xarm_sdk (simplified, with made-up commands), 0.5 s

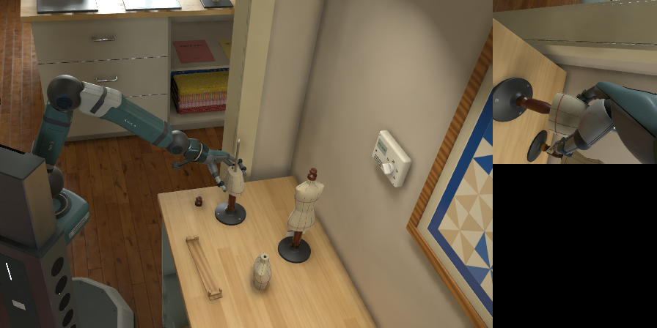R 330 -526 162, -20 -74 -64, 97 -26 0, 84, tips 15 -1 124, 21 103 125, 4 94 125. Base. Camera -915 -901 1330, 74 20 -64, 34 -93 10
arm.set_servo_cartesian([330.1, -525.9, 162.0, -179.9, 49.9, 75.0])
arm.set_gripper_position(748)
arm.move_thumb(15.0, -0.8, 123.9)
arm.move_index(21.2, 103.1, 125.1)
arm.move_middle(4.3, 94.2, 125.2)
base.move(0.0, 0.0, 0.0)

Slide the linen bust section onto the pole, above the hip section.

arm.set_servo_cartesian([333.4, -514.0, 172.1, -179.9, 49.8, 75.8])
arm.set_gripper_position(785)
arm.move_thumb(15.0, -5.7, 123.9)
arm.move_index(21.0, 99.2, 124.9)
arm.move_middle(4.4, 99.6, 125.3)
base.move(0.2, 0.0, 0.0)
